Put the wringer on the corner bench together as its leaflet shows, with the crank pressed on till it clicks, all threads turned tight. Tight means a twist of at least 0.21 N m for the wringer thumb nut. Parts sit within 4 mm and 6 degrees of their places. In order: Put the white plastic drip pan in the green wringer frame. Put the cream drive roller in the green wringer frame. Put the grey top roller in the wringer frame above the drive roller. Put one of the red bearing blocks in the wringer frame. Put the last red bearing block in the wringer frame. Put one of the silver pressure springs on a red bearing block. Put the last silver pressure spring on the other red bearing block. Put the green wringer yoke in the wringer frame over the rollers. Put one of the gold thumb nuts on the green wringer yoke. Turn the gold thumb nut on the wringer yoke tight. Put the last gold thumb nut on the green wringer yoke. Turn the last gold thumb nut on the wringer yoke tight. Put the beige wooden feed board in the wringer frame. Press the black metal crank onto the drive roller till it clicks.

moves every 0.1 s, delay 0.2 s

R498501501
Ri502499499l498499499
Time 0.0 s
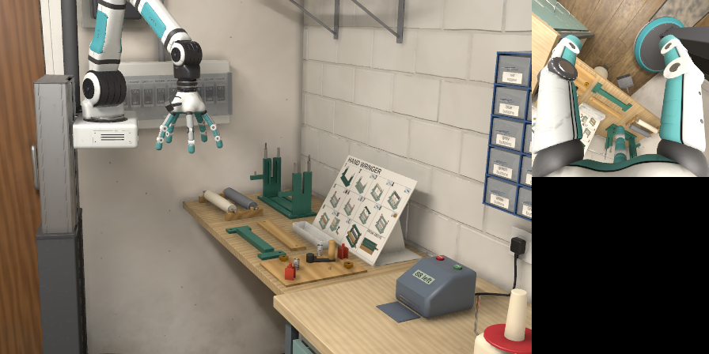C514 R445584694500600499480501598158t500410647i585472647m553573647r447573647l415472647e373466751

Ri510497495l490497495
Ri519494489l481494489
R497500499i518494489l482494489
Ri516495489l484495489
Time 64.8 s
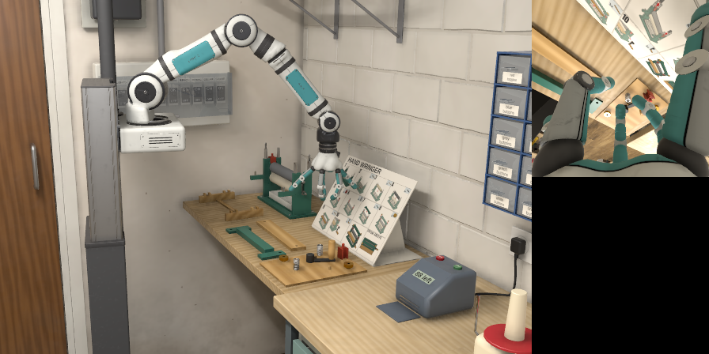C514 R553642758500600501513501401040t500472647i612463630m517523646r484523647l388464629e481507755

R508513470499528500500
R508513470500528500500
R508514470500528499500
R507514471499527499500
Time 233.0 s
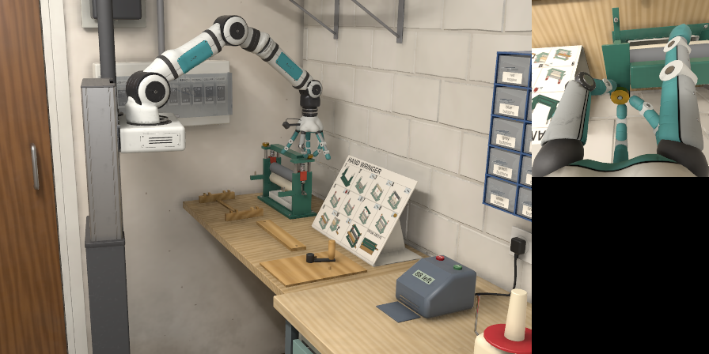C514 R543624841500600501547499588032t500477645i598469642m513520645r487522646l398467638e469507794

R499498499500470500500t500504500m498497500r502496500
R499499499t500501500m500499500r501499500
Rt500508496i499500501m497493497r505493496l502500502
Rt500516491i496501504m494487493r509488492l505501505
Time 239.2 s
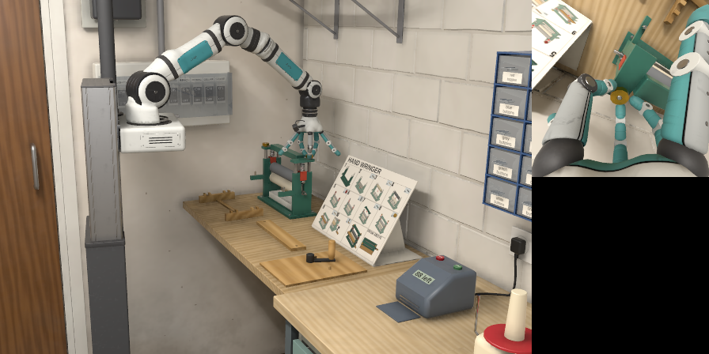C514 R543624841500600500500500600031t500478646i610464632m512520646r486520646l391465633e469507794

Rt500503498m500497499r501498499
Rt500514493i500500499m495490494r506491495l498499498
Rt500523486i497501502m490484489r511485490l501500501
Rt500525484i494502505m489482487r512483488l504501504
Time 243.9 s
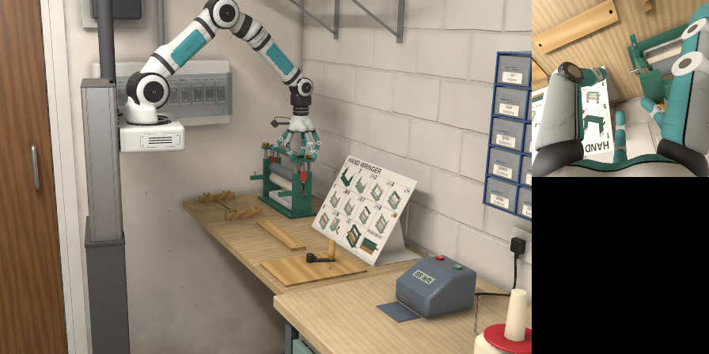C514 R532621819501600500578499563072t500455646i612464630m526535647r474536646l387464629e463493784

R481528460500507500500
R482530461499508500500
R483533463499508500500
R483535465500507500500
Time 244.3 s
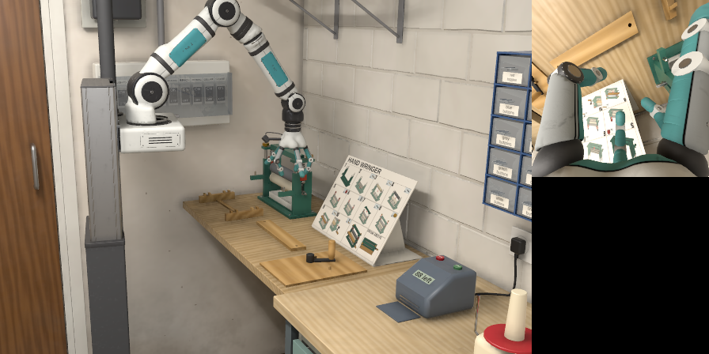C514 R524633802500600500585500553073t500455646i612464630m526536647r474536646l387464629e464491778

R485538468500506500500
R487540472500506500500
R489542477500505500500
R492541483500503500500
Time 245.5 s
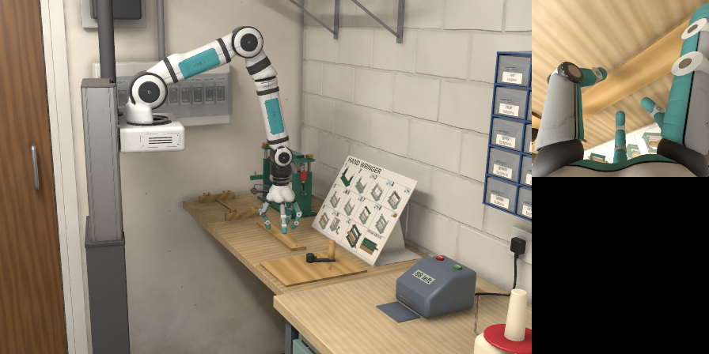C514 R514675780500600500592500539073t500455646i612464630m526536647r474536646l387464629e483515772

R500505499
R500511500
R500514500
R500514500
R500510500
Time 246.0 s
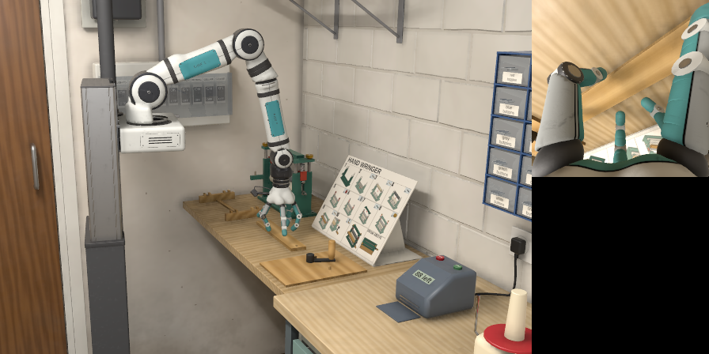C514 R515678780500600500592500539073t500455646i612464630m526536647r474536646l387464629e484518773

R498507499
R499503499
hold
hold
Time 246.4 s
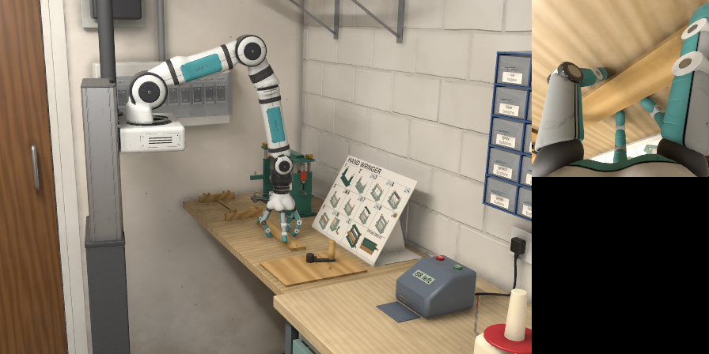C514 R515683781500600500592500539073t500455646i612464630m526535646r474536646l387464629e486522773

Rt500503500i501500499m498498500r502498500
Rt500504500m497497500r503497500
hold
Rt500504500m497497500r502497500
Rt500504500m497497500r502497500
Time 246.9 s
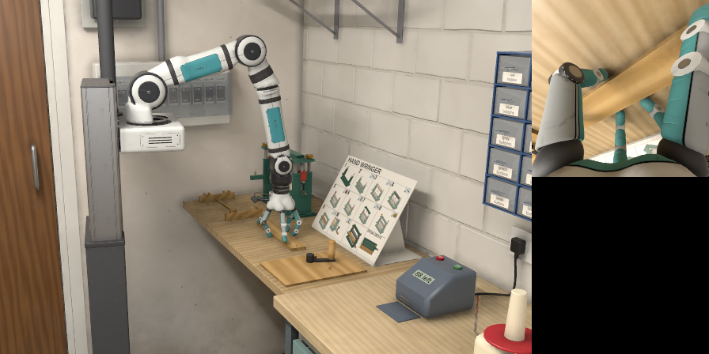C514 R515683781500600500592500539069t500457646i611464631m525534646r475534646l387464629e486522773

Rt500504500m498497500r502497500
Rt500504500m498497500r502497500
Rt500504500m498497500r502497500
Rt500504500m498497500
Rt500503499
Rt500513496i499500500m494491497r506491497l503500502
Rt500521491i496501503m489485493r511485493l505501505
R499499499t500524489i494502505m488483492r512483492l506502505
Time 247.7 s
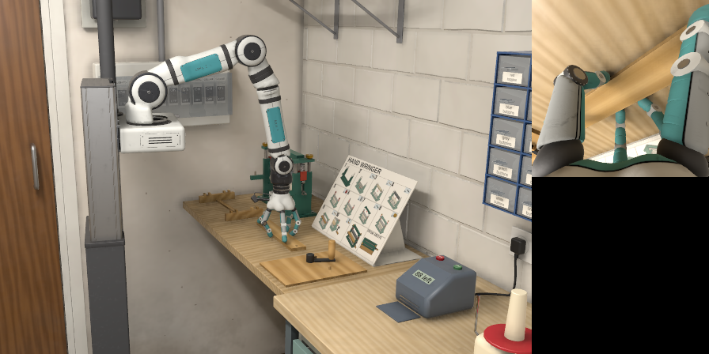C514 R515683781500600500592500539060t500462647i611464631m522531646r478531646l387464629e486522773

R499495499t500524489i495502504m489483492r511483492l506502505
R499489499i497501503m492483493r508482493l506502505
R499484499t500523490i497501502l506502505
R499484499m493482493l506502505
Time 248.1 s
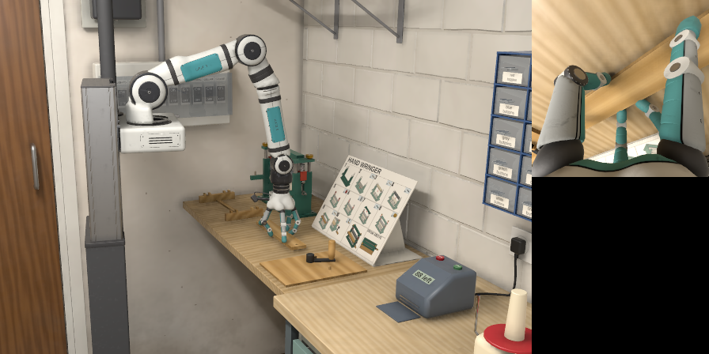C514 R515682781500600500592500539055t500464646i603467638m519530645r481530645l394465635e486522773

R500486499
R499490499i495502504r507482493
R499495499
Rm494482493r506481493l504502503
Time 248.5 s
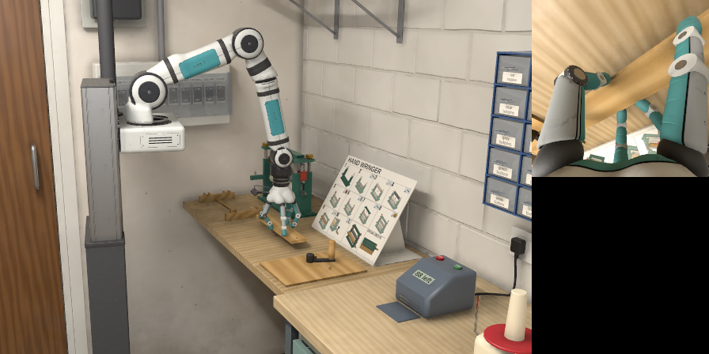C514 R515676781500600500592500539055t500464646i603466638m519529645r481530645l396466637e484516773

Ri497501502
hold
hold
R499489500m494481493r504481493
R498478503i496502503
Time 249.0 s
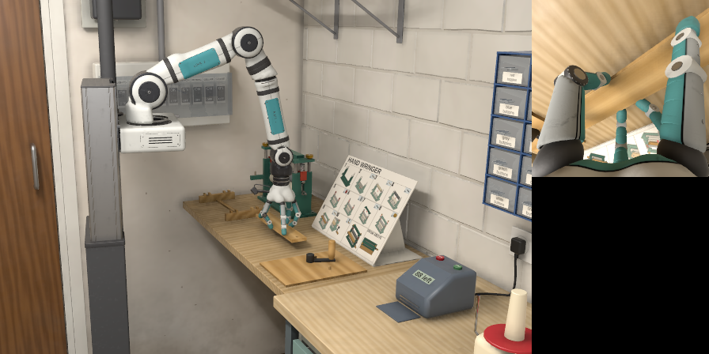C514 R515675781500600500592500539055t500463646i603466638m519529645r481529645l397466637e483516773

R497470512
R495467522500500499500
R494469534501500499500m495481493r504480493
R493473542
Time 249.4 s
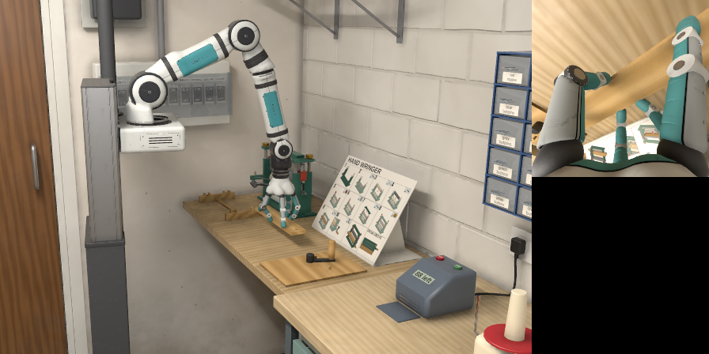C514 R514667783500600500592500539055t500463646i602466638m519529645r481529645l397466637e480509774

R492476546501500499500
R492479547
R491482548t500525489m496481493r503480493
R492484549501499499500
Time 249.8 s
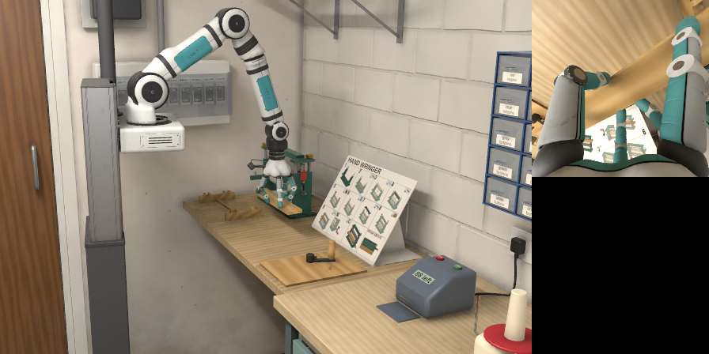C514 R511655801502600501592498539055t500463646i602466638m519529645r481529645l397465637e470500783

R492487550
R492490550501500499500
R492493550t500524489m497481493r502480493
R491496550502500499500
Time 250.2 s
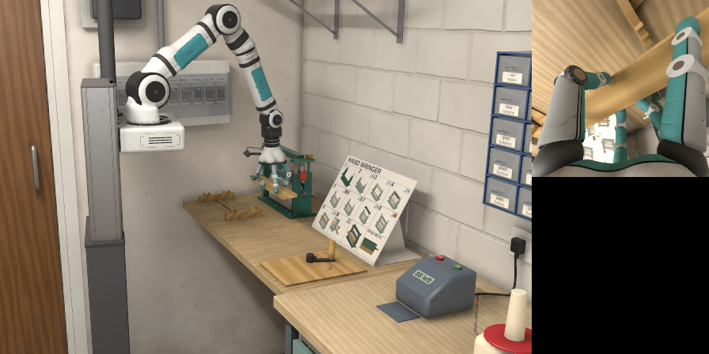C514 R508648824504600501592496540055t500463646i602466638m519529645r481529645l397465637e463498793

R492498547
R494499543
R496500536501499499500
R499500530m498481493r501480493
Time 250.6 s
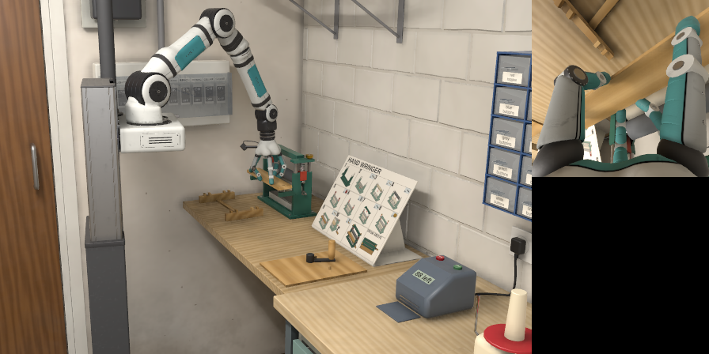C514 R504647846505600502592494539055t500463646i602466638m520528645r481529645l397465637e458501803

R502501521
R505502513
R504501505
Rm499481493r500480493
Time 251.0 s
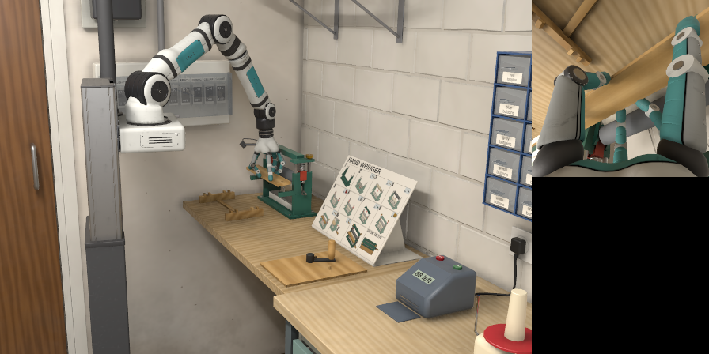C514 R504648861506600503591494540055t500463646i602466638m520528645r481529645l397465637e456507810

hold
hold
R499499499
hold
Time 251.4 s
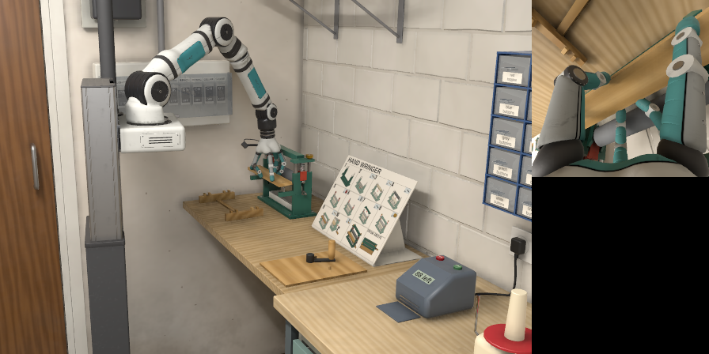C514 R505648862506600503591493540055t500463646i602466638m520528645r481529645l397465637e457508810

R500500500m500481494r499479493
R500501500
R499501499
R499502499
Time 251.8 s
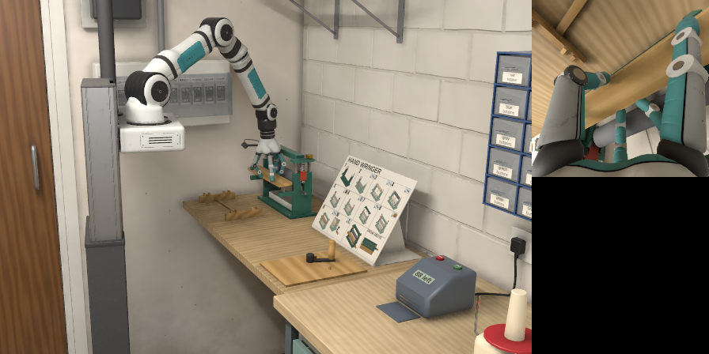C514 R505649863506600503591493540055t500463646i602466638m520528645r480529645l397465637e457509811

R499503499
R500503499r498479493
R499503499
R499504498
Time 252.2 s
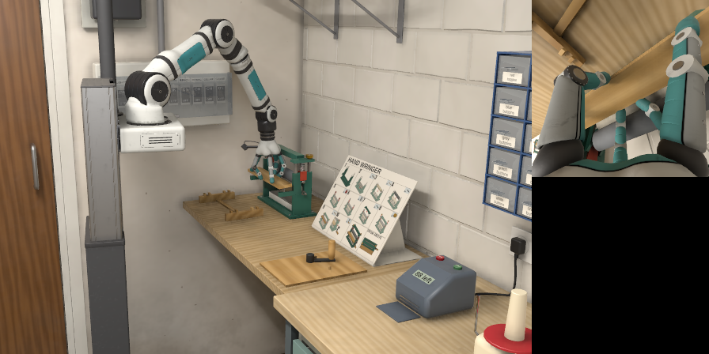C514 R505651863506600503591493540055t500463646i602466638m520528646r480528645l397465637e457510811

R499504498
R499503499
R499503499
R499503499m501481494r497479494
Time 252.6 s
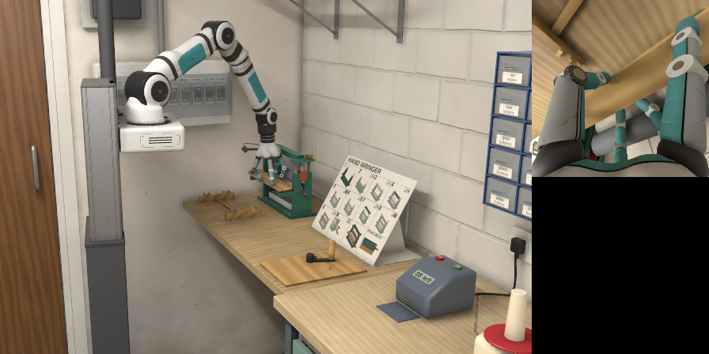C514 R505653863506600503591493540055t500463646i602466638m520528646r480528645l397465637e458511812

R499502499
hold
R499499498
hold
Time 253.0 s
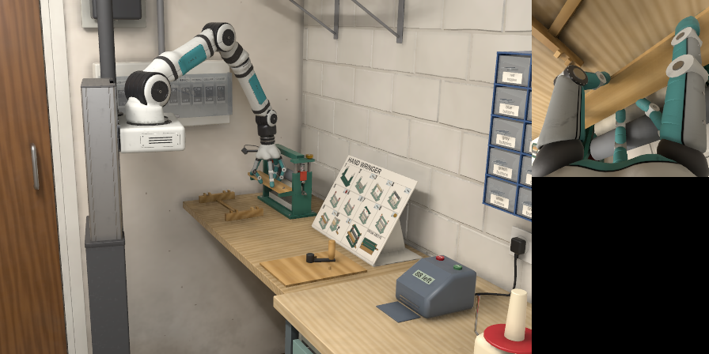C514 R505655863506600503591493540055t500463646i602466638m520528646r480528646l397465637e458513812

hold
Rt500519492i497502502m498488496r501485495l503502502
Rt500507498i499501501m500495499r500495499l501501501
Rt500499500i500499500m501500500r499500500l499500500
Ri499500500m501500500r499500500l500500501
R499500499t500499500m501500500r498500500
Rm501500500r498500500
Rt500498500i499501501m502502500r497502500l501501501
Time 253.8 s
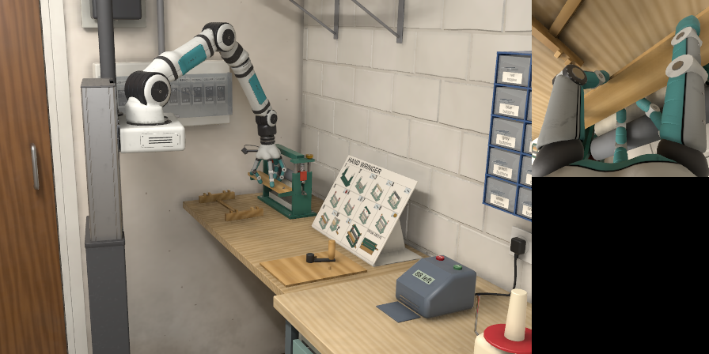C514 R505655863506600503591493540059t500460646i602466638m520530646r480530646l397465637e458513812

Rt500497500i497501502m503502500
Ri497501503
R500499499t500500499i498501502r498501500
R500498499t500502500
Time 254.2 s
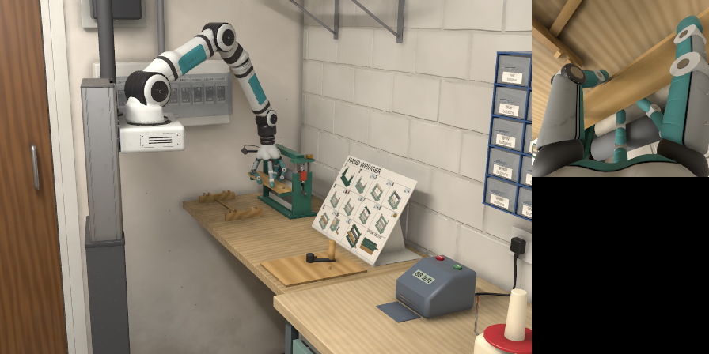C514 R505655863506600503591494540063t500458647i602466638m522531646r478532646l396465637e458513812

R496491498i499500501m502501500l502500501
R493483494t500500501i510497491m501502500r500499500l491498492
R491483483502495500500t500503500r503496500
R491489470504489500500t500506500r505493500
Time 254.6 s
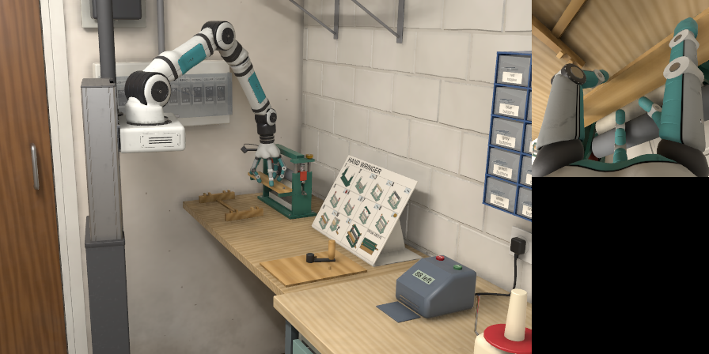C514 R504652862506600503591494540065t500459646i601466639m524532646r476533646l398466638e458511812

R494493462505485500500t500510500i505499496r506491501
R497495460505484500500t500511500r506492500
R498496461505484500500t500505500r503496500
R498496462505484500500t500505500r503497500l499500500
